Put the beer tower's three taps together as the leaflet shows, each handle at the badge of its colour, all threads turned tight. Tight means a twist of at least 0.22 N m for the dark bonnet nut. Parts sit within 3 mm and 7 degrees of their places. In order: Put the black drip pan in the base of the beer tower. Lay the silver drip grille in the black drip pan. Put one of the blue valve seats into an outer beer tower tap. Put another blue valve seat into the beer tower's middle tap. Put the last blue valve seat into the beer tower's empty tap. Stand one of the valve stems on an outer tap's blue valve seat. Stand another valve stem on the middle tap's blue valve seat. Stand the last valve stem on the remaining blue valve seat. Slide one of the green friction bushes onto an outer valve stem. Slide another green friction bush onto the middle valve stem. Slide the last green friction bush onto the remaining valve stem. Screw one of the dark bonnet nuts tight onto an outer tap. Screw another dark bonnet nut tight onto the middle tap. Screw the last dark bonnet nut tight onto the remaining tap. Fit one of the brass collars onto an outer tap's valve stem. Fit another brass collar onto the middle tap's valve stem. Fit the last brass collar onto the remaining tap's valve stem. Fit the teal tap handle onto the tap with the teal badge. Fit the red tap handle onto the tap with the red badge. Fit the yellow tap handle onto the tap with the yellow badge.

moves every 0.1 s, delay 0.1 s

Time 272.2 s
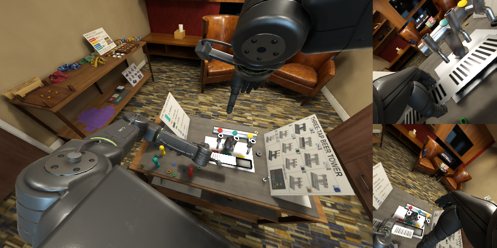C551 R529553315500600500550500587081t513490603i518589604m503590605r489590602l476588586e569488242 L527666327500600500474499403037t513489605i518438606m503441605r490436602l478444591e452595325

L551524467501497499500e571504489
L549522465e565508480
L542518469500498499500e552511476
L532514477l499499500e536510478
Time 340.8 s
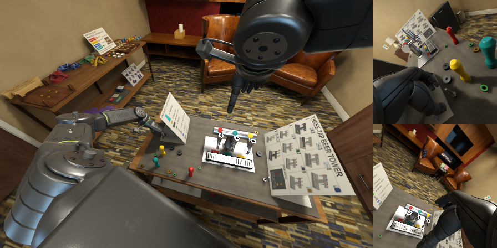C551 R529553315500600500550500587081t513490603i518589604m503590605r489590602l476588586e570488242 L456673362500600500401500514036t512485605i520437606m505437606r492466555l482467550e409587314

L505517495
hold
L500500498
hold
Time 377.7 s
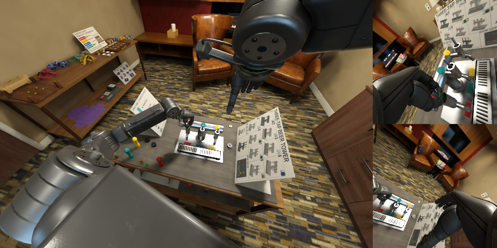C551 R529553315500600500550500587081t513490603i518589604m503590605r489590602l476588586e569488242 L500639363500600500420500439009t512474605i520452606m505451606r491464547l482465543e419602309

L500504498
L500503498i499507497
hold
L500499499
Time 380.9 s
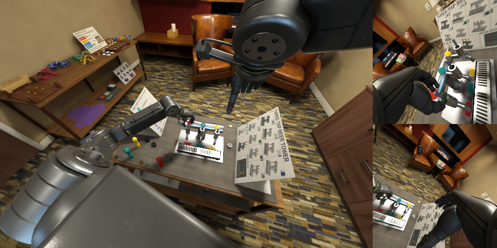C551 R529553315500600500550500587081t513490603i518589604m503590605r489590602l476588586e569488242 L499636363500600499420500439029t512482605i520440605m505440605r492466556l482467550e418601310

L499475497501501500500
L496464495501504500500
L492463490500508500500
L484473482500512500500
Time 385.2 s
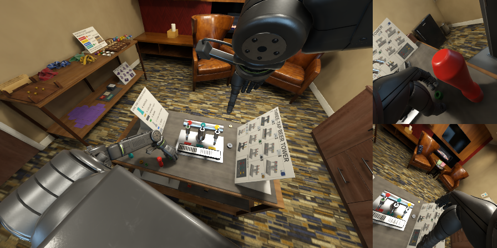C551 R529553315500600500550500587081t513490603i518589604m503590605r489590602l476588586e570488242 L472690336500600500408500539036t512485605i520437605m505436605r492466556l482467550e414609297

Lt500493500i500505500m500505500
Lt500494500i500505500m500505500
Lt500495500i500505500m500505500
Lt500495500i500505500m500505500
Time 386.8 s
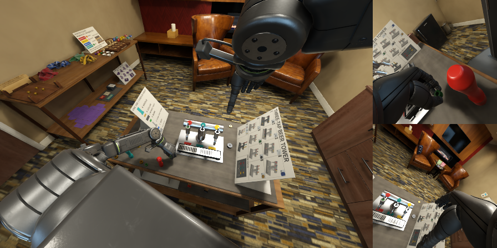C551 R529553315500600500550500587081t513490603i518589604m503590605r489590602l476588586e570488242 L473678336500600500406500535009t512471605i520450606m505449605r492466552l482467547e406601297

L509429502499486500500r500500498
L514428505499484500500r500500498l500499498
L519429507499483500500
L524431509500482499500i498507498r500499498l500499498
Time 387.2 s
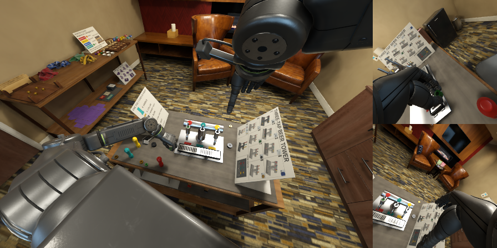C551 R529553315500600500550500587081t513490603i518589604m503590605r489590602l476588586e570489242 L476653338499600500402499518009t512471605i521450606m505450605r492466550l482466545e398589300

L529433512500481499500
L536437515500481499500
L542443518500481499500
L549452521500482500500r500499499l500499499
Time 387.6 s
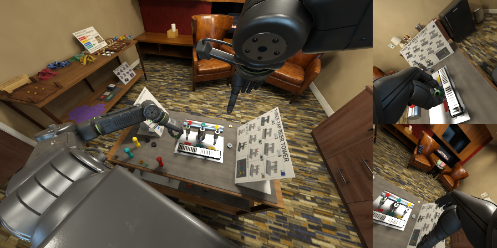C551 R529553315500600500550500587081t513490603i518589604m503590605r489590602l476588586e570489242 L487630343499600500400499495009t512471605i520450606m505450605r492465548l482466543e402588307

L555461524500483500500e550513536
L560475527500484500500e553504538
L560489527500486499500e552496536
L552507523501488499500e545501524
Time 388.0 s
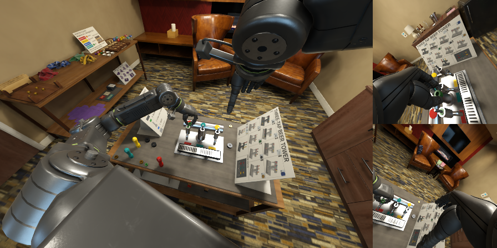C551 R529553315500600500550500587081t513490603i518589604m503590605r489590602l476588586e569488242 L507617352499600499403499474009t512471605i520450606m505450605r492464547l482465542e421590320

L540521516501491499500
L523529508501494500500
L510530503501496499500
L502522499
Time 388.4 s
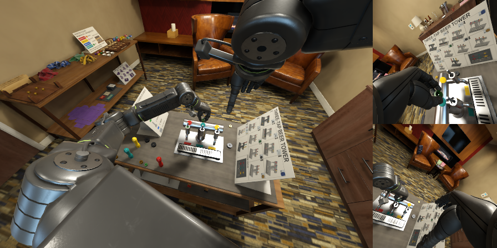C551 R528553315500600500550500587081t513490603i518589604m503590605r489590602l476588586e569488242 L520624358499600499407499464009t512471605i520450606m505450605r492464547l482465542e430594322

hold
L500503499501500500500
hold
hold
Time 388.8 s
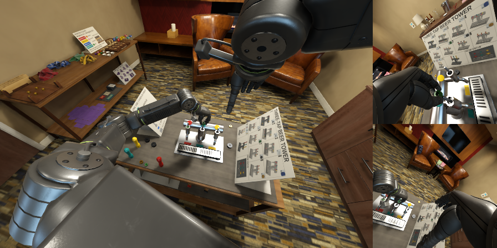C551 R529553315500600500550500587081t513490603i518589604m503590605r489590602l476588586e569488242 L520628358500600500407500463009t512471605i520450606m505450605r492464547l482465542e431595322

L500500498
hold
L499501498
L499503498
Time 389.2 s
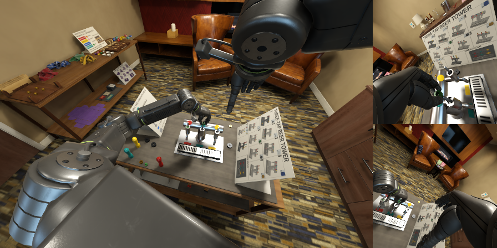C551 R529553315500600500550500587081t513490603i518589604m503590605r489590602l476588586e569488242 L520629358500600500407500463009t512471605i520450606m505450605r492464547l482465542e430595321

L500505498
L500506498
L501506498
L500506498
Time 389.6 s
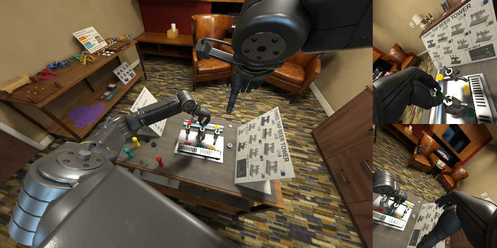C551 R529553315500600500550500587081t513490603i518589604m503590605r489590602l476588586e569488242 L520631358500600500407500463009t512471605i520450606m505450605r492464547l482465542e430596321

L500506498
L500506499
L500506499
L501506498
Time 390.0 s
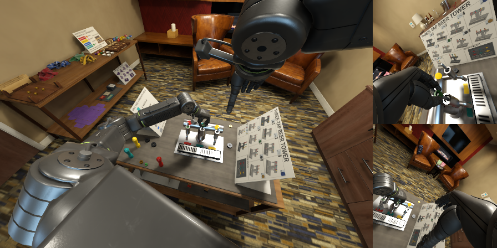C551 R529553315500600500550500587081t513490603i518589604m503590605r489590602l476588586e569488242 L520633358500600500407500463009t512471605i520450606m505450605r492464547l482465542e430596320

L501506498
L501506498
L500506499
L500506499
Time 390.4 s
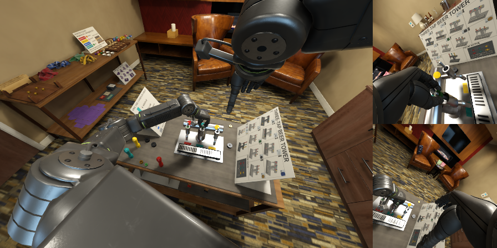C551 R529553315500600500550500587081t513490603i518589604m503590605r489590602l476588586e569488242 L520636358500600500407500463009t512471605i520450606m505450605r492464547l482465542e430597320

L500506498
L501506498
L501506498
L500506498t502489497m500503499
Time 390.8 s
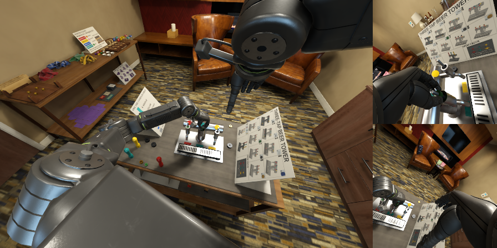C551 R529553315500600500550500587081t513490603i518589604m503590605r489590602l476588586e569488242 L520638358500600500407500463009t512471605i520450606m505450605r492464547l482465542e431598319

L500505498
L500504499
L500503499
hold
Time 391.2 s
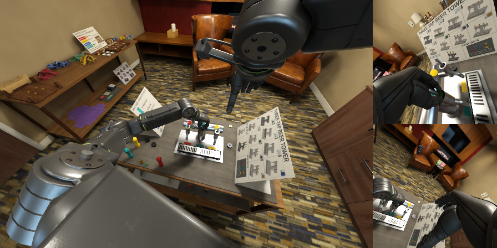C551 R529553315500600500550500587081t513490603i518589604m503590605r489590602l476588586e569488242 L520640358500600500407500463009t512471605i520450606m505450605r492464547l482465542e431599319

L500499499
hold
hold
hold
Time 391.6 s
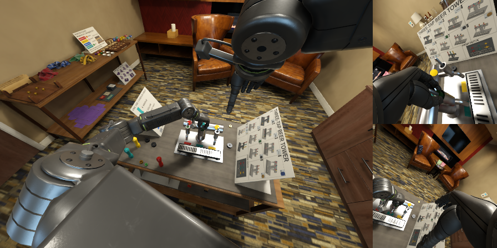C551 R529553315500600500550500587081t513490603i518589604m503590605r489590602l476588586e569488242 L520640358500600500407500463009t512471605i520450606m505449605r492464547l482465542e431599319

hold
hold
Lt501494498i499504498m500502499
Lt500499500i500501500m500501500
Lt500501500i500499500m500499500
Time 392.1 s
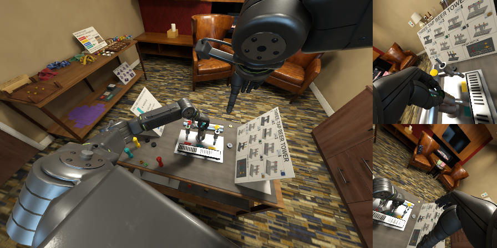C551 R529553315500600500550500587081t513490603i518589604m503590605r489590602l476588586e569488242 L520640358500600500407500463010t512472605i520449606m505449605r492464547l482465542e431599319

Lt500501500i500498500m500498500
Lt500502500i500497500m500497500
Lt500502500i500497500m500497500
Lt500508499i500493499m500492500r500501502l500501501
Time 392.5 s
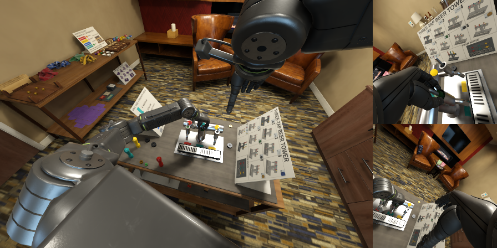C551 R529553315500600500550500587081t513490603i518589604m503590605r489590602l476588586e569488242 L520640358500600500407500463015t512474605i520446606m505447605r492464547l482465542e431599319

Lt500508499i500493499m500490500r500501503l500502504
Lm500493500l500501503
Lm500499500r500501505l500500504
Ll501501503
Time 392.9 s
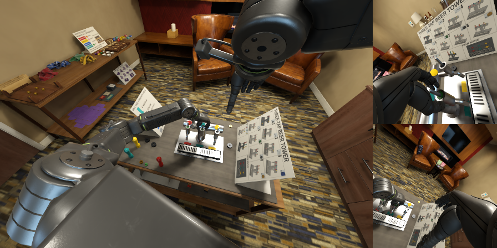C551 R529553315500600500550500587081t513490603i518589604m503590605r489590602l476588586e569488242 L520640358500600500407500463030t512482604i520439605m505438605r492466551l482466546e431599319

Lt501500500r500500504l501501503
Ll501501503
hold
L501497498l500500501
L501493498i500501500
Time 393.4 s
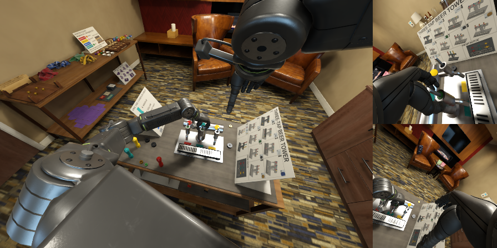C551 R529553315500600500550500587081t513490603i518589604m503590605r489590602l476588586e569488242 L520640358500600500407500463030t513482604i520439605m505440605r492466555l482467550e431599319

L501490499
L500489499
L500491498
L501494498
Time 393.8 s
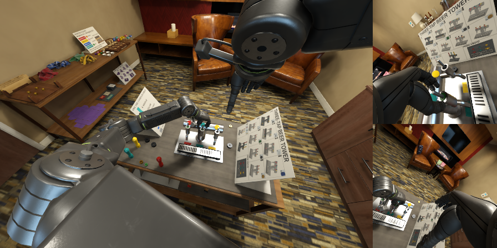C551 R529553315500600500550500587081t513490603i518589604m503590605r489590602l476588586e569488242 L520637358500600500407500463030t513482604i520440605m505440605r492466555l482467550e430598319

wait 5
L500499498
hold
hold
L500488498t500502500i500497500m500497500
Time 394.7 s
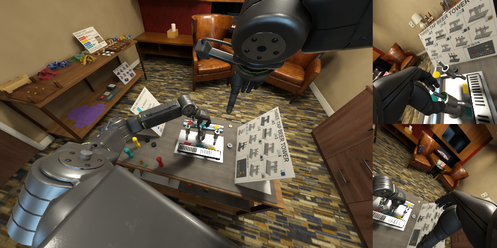C551 R529553315500600500550500587081t513490603i518589604m503590605r489590602l476588586e569488242 L520636358500600500407500463029t513482604i520440605m505440605r492466555l482467550e431597320

L499475499500501500500t500503500i500496500
L490462505500505500500
L478457509500510500500
L465459508500515500500
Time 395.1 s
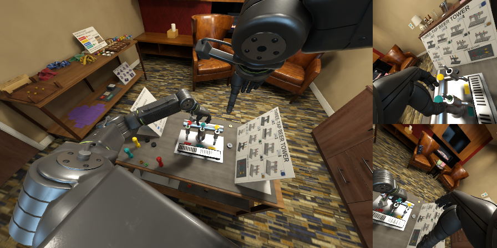C551 R529553315500600500550500587081t513490603i518589604m503590605r489590602l476588586e569488242 L516625360500600500405500468035t513485604i520436605m505437605r492466555l482467550e428592322

L454468500500518500500
L445482489500521500500
L440496479500524500500
L440510472500526500500
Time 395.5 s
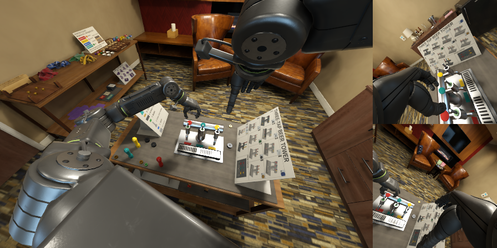C551 R529553315500600500550500587081t513490603i518589604m503590605r489590602l476588586e569488242 L498617358500600501400500492036t513485604i520436605m505437605r492466555l482467550e413584319

L442520468499528501500
L445528467499530501500
L448533466499531501500
L449537467499531500500
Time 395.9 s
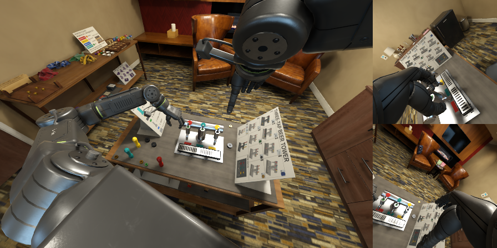C551 R529553315500600500550500587081t513490603i518589604m503590605r489590602l476588586e570488242 L478626347500600501404500528036t513485604i520436605m505437605r492466555l482467550e399576310

L451540467499531500500
L452543469499531501500
L453545470500530501500
L455548472500529501500
